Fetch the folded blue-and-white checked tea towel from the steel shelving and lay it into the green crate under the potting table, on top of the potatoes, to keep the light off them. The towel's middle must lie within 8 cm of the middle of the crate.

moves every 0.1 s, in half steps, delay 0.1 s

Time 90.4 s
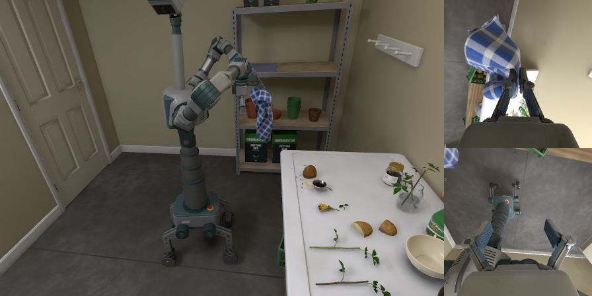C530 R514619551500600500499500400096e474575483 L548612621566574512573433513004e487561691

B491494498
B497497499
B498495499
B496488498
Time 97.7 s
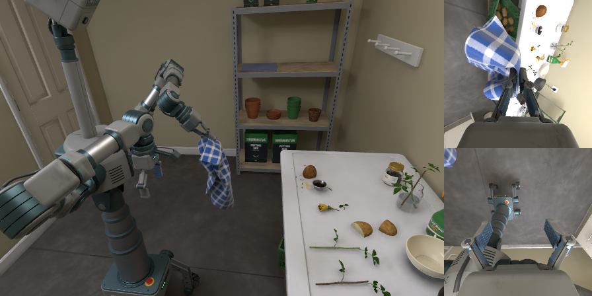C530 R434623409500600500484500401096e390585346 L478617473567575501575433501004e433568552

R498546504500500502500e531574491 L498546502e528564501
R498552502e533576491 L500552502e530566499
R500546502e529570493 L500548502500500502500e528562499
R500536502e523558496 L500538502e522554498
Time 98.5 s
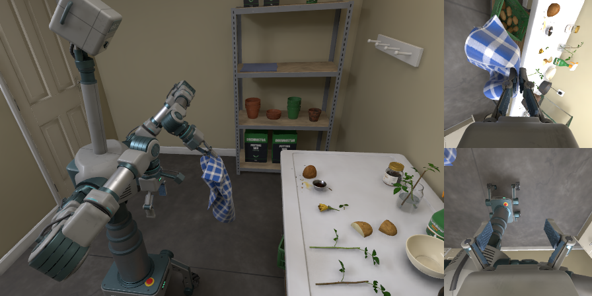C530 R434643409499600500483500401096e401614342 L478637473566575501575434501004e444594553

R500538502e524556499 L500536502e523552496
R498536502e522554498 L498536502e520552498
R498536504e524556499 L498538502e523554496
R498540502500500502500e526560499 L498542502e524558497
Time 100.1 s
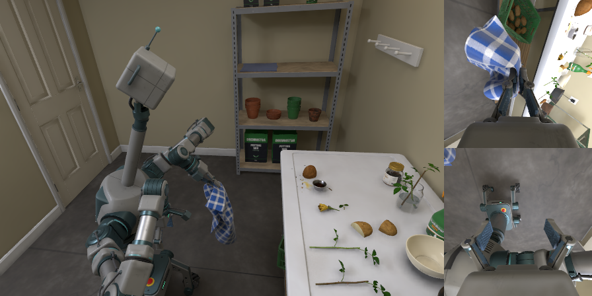C530 R435681409499600500483500401096e422663341 L479675473566575501575434501004e463641549

R496540502e518548498 L496538502e529558489
R498534502e518544498 L498532502e527554491
R498530502e518540500 L498528502e525550491
R496526504500500498500e516538500 L496528502e525550489
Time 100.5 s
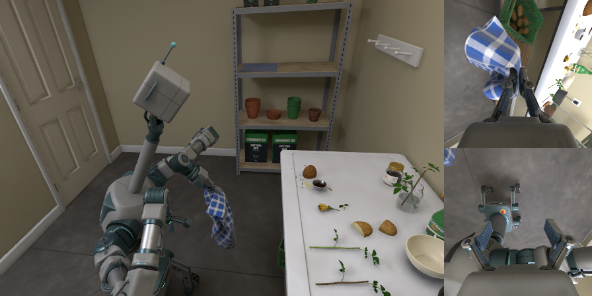C530 R434689409499600500483500401096e425672341 L479683473566575501575434501004e469652547

R496522502e516534500 L496522502500500498500e523548488
R496514502e516528502 L496514502e519542488
R496506502e510518501 L496504502500500498500e515528492
R496498504 L496496502e509514495
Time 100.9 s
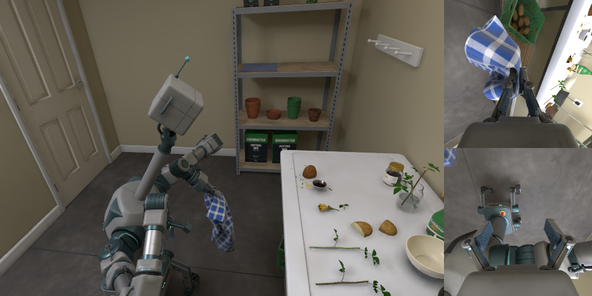C530 R434695409500600500483500401096e428678341 L478688473566575501575434501004e473661545

R494496503
R498500502500500500500
L500502502
hold
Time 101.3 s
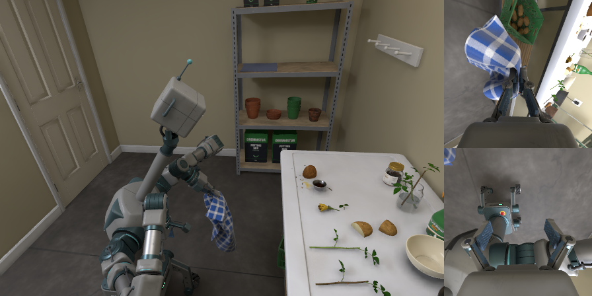C530 R433695409500600500483500401096e428678341 L478688473567574501574433501004e474662544

hold
hold
hold
hold
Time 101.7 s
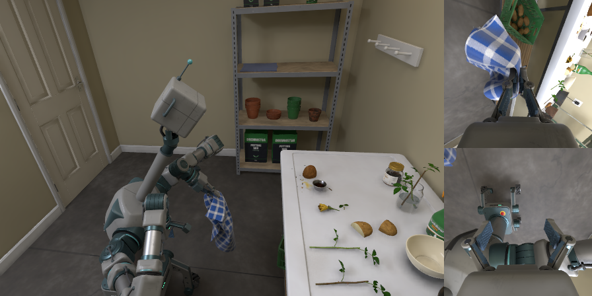C530 R433695409500600501484501401096e428679341 L478688473567574501574433501004e474662544

hold
hold
hold
hold
hold
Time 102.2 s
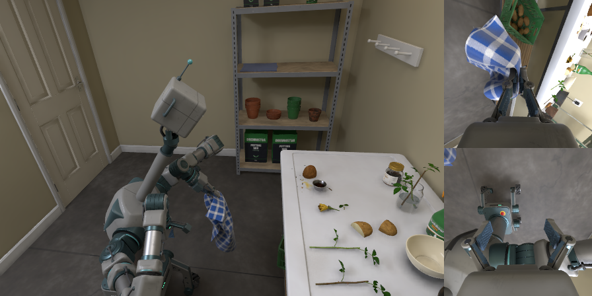C530 R434695409500600501483501401096e428679341 L478688473567575501575433501004e474662544

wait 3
L512504515498506496500e497510532
L529514533497512492500e489520567
L545524553495516487500e486544597
L558532564496520483500e482570617
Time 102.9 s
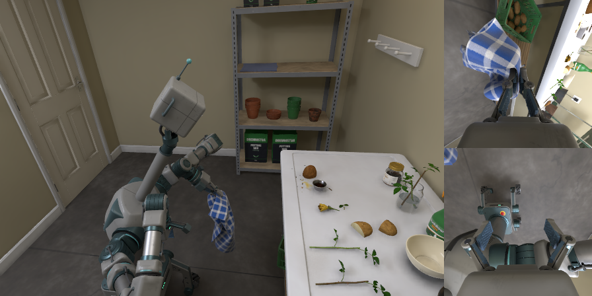C530 R433695409500600501484501401096e428678341 L482691477570571496571430498004e472663551

L563534569496524481500
L561532569494524481500
L561532569494524481500
L563534569494524481500
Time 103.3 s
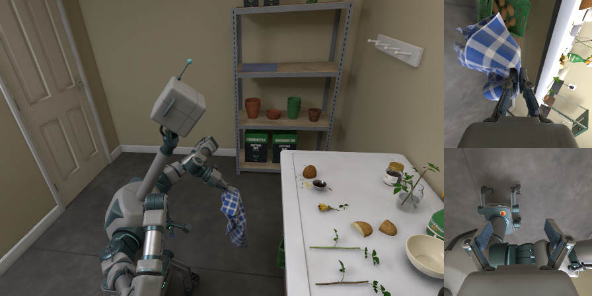C530 R433695410500600501483501401096e428679341 L497699492577561481560421489004e465680577

L563532567494524481500
L561532567494524481500
L561532567494524481500
L564534565494522481500
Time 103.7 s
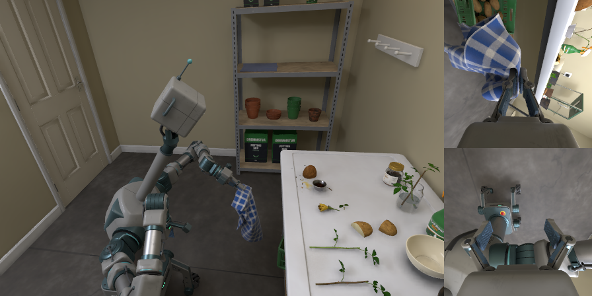C530 R434695410500600501483501401096e428679340 L509705505579551466548414484004e445697598

L564538559494518479500
L567546549492512477500
L566558527491498475500
L560564504491488475500
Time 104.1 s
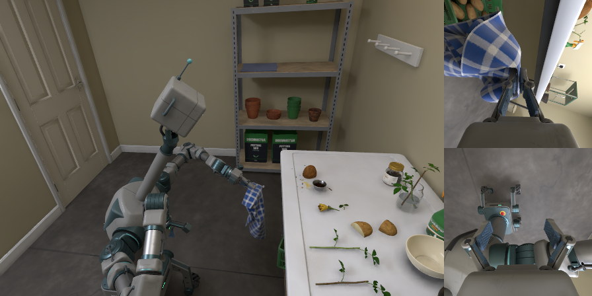C530 R434695410500600500483500401096e428679340 L524715518580537454532407482004e430704605

L537546492494488483500e536538484
L517522490495494491500
L509508493497496494500
L510504485499498494500e522540486
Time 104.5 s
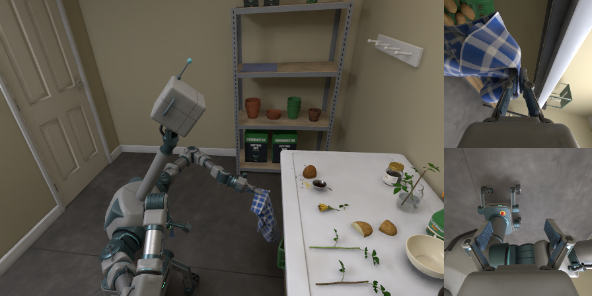C530 R434695410500600500484500401096e428678341 L534726518588524458521403489004e434710603

L510506483498498496500e518568484
L508512497496496496500e506582483
L508510503e500578482
L508510501499496494500e502572478
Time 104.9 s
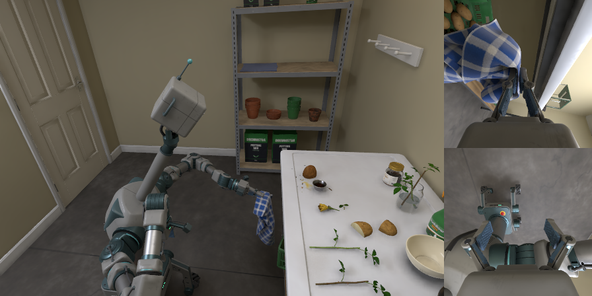C530 R434695410500600500483500401096e428679341 L536728516589521459519402490004e436721601

L508510499499494494500e503572474
L508508497499496494500e503572470
L509506495498496496500e501572468
L511510495496496496500e498582458
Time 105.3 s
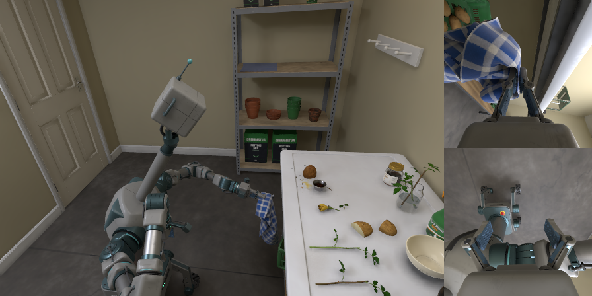C530 R434695410500600500483500401096e428679341 L538731516591517462516402492004e436735597

L519522492495492489500e490632419
L529534491494490485500e480674367
L531542493494488485500e475666338
L525534495495488487500e477616355
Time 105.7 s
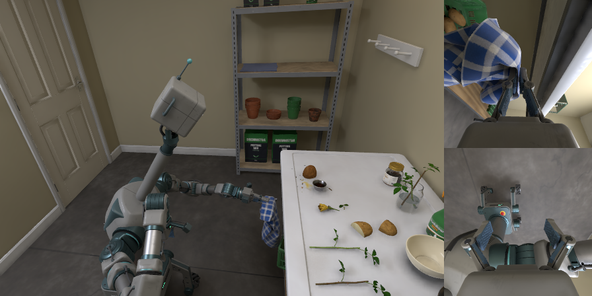C530 R434695410500600500483500401096e428679340 L543736515593511465510401496004e433761580

L517522494497490490500e485570392
L509506495e496532441
Le500510478
L498494498
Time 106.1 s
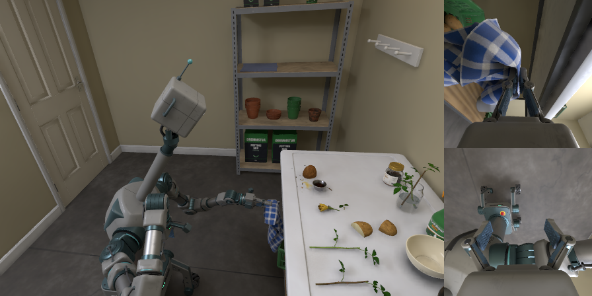C530 R434695410500600500484500401096e428679341 L547743515596504471504400499004e429778558

hold
hold
hold
L498496498
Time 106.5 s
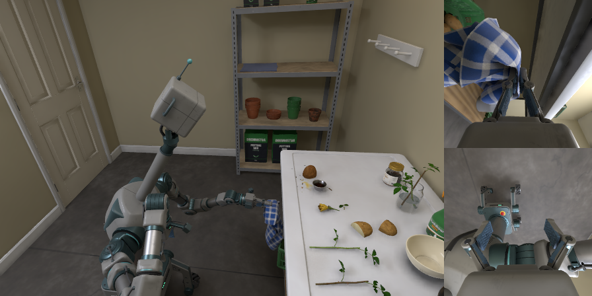C530 R434695410500600500484500401096e428679341 L547743515596504471504400499004e429778557

L498496496
L498496496
hold
hold
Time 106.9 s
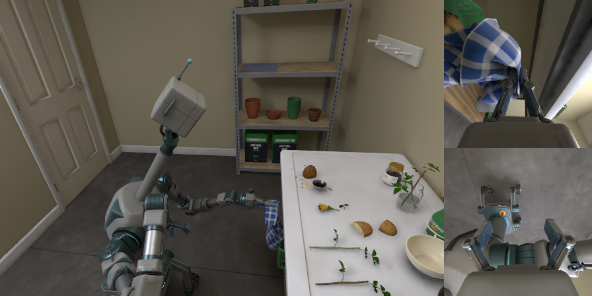C530 R434695410500600500483500401096e428679341 L547743514596504471504400499004e429779557

hold
hold
hold
hold
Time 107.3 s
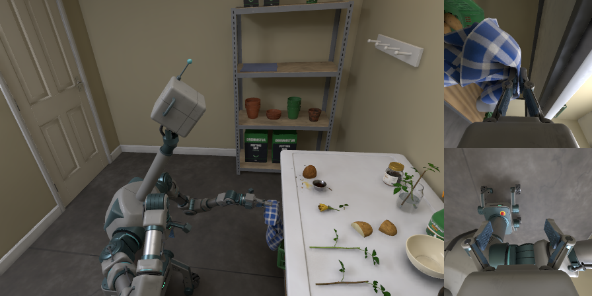C530 R434695410500600500483500401096e428679341 L547743514596504471504400499004e429779557

hold
B507500500
B518500499
B530500499
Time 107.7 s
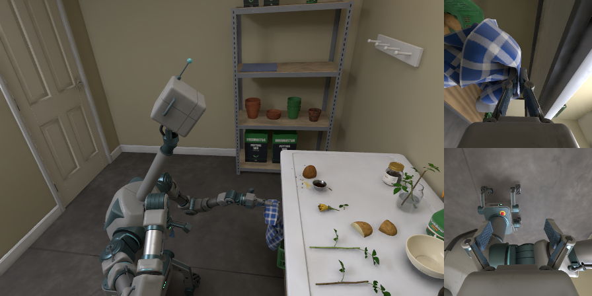C530 R435695409500600500483500401096e429679340 L549742514596504471504400499004e430779557

B541500499
B550500498
B557500498
B561500498
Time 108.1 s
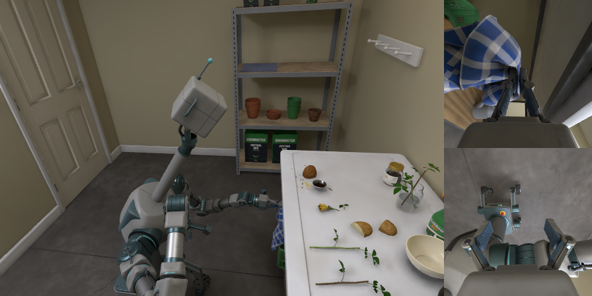C530 R451695407500600500483500401096e446679337 L565743511596504471504400499004e448779554

L500496500 B563501498
B563501498
B559500498
B552500498
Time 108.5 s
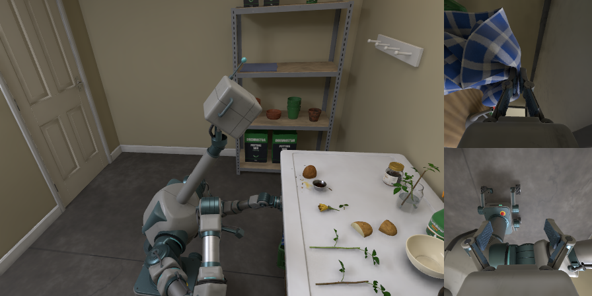C530 R481695401500600500482500402096e472679333 L596743505595504470504400499004e475778549

B544500498
B534500499
B521501499
B510501499
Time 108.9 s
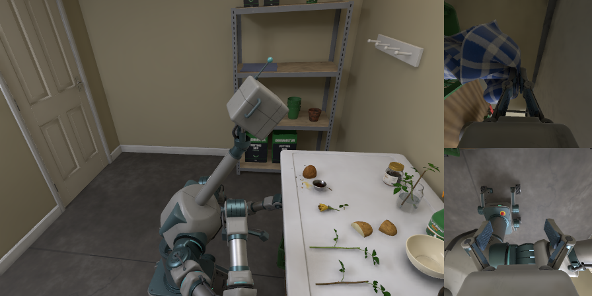C530 R499695398500600501482500402096e491679329 L614743501595504470504400499004e495778545

hold
hold
hold
hold
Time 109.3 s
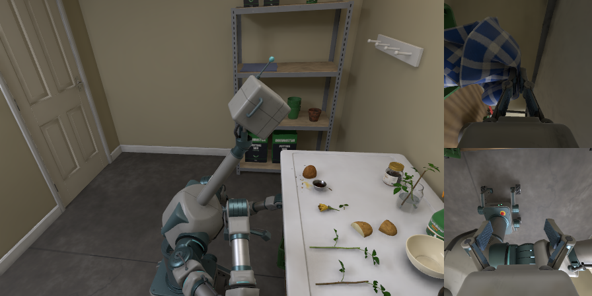C530 R499695398500600500482500402096e493679329 L615743501595504470504400499004e498778545

hold
hold
hold
hold
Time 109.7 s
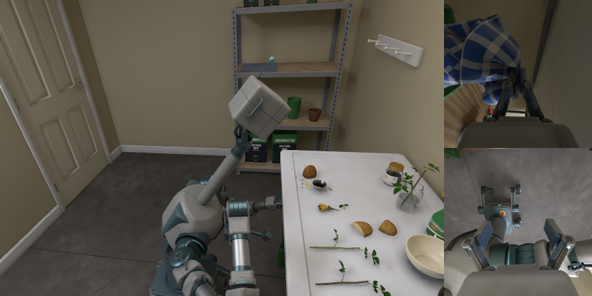C530 R499695398500600500482500402096e493679329 L615743501595504470504400499004e498778545

hold
hold
hold
hold
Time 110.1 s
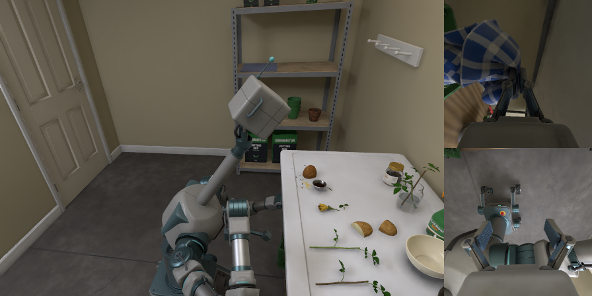C530 R499695398500600500482500402096e493679329 L615743501595504470504400499004e498778545

hold
hold
hold
hold
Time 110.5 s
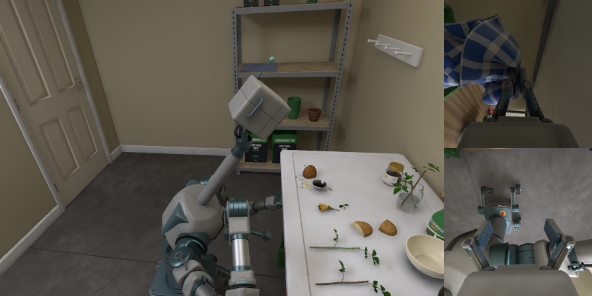C530 R499695398500600500482500402096e493679329 L615743501595504470504400499004e498778545

hold
hold
hold
hold
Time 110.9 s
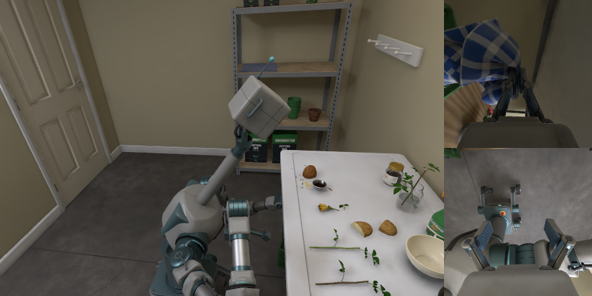C530 R499695398500600500482500402096e493679329 L615743501595504470504400499004e498778545

hold
hold
hold
hold
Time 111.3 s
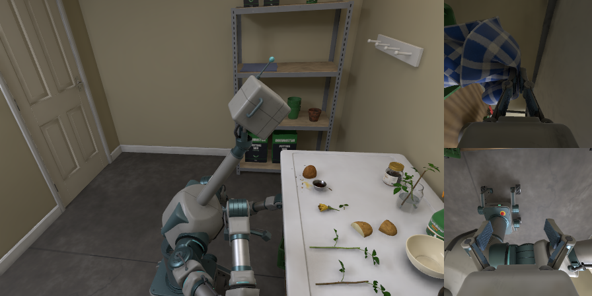C530 R499695398500600500482500402096e493679329 L615743501595504470504400499004e498778545

hold
hold
hold
hold
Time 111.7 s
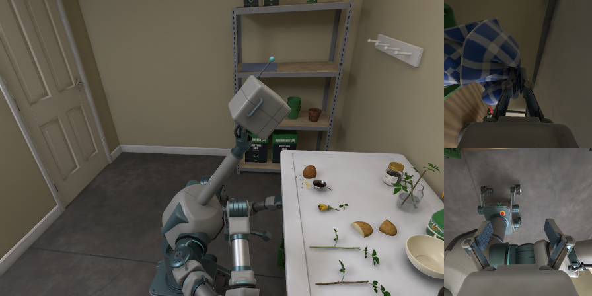C530 R499695398500600500482500402096e493679329 L615743501595504470504400499004e498778545

hold
hold
hold
hold
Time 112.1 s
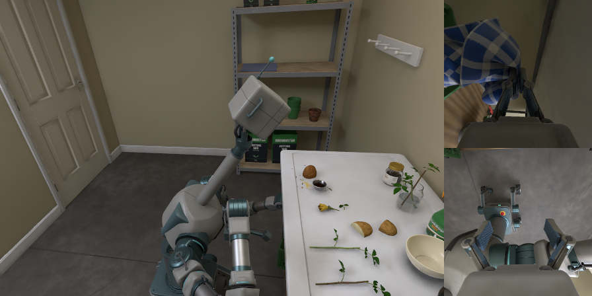C530 R499695398500600500482500402096e493679329 L615743501595504470504400499004e498778545

hold
hold
hold
hold
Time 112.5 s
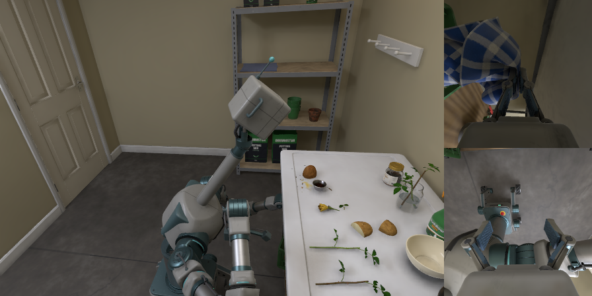C530 R499695398500600500482500402096e493679329 L615743501595504470504400499004e498778545

hold
hold
hold
hold
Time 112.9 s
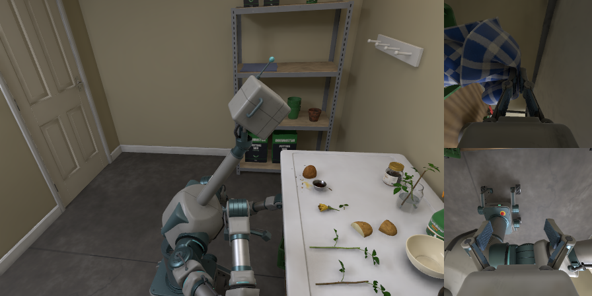C530 R499695398500600500482500402096e493679329 L615743501595504470504400499004e498778545

L519496494500502500500e519498486
L544496484500506500500e540492475
L569496472500510500500e564478480
L585498467500512500500e579462491
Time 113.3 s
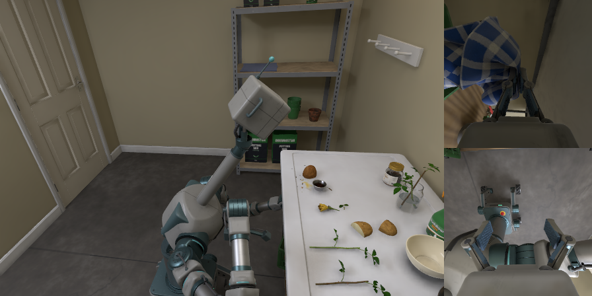C530 R499695398500600500482500402096e493679329 L621743498594504467504400499004e502778543

L595498466500512500500e589448498
L591504468502512502500e585440497
L571526474507508513500e569446496
L548550484510506523500e551458494
